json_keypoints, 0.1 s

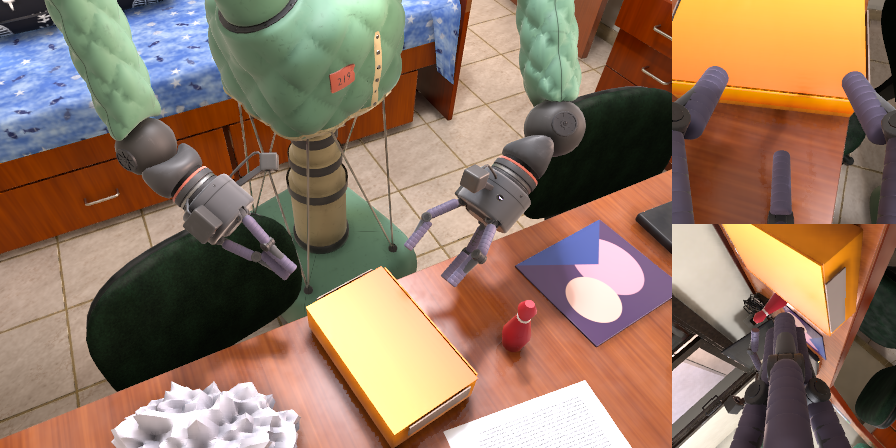R 496 -421 114, 82 26 -50, -47 -18 -86, 2. L 623 -260 99, -1 -85 -52, -90 -23 38, 80. Camera 872 -630 682, -52 41 -75, 65 76 -3
{"right": {"points": [397.4, -452.8, 174.3, 501.4, -419.1, 123.4, 491.1, -423.1, 104.5]}, "left": {"points": [623.3, -158.0, 161.7, 577.7, -271.6, 117.9, 667.3, -248.9, 79.9]}}

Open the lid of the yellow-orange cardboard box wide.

{"right": {"points": [403.4, -448.1, 157.0, 509.9, -418.0, 109.7, 500.9, -420.6, 92.0]}, "left": {"points": [621.5, -169.3, 136.1, 585.5, -288.3, 98.2, 670.7, -258.4, 55.2]}}
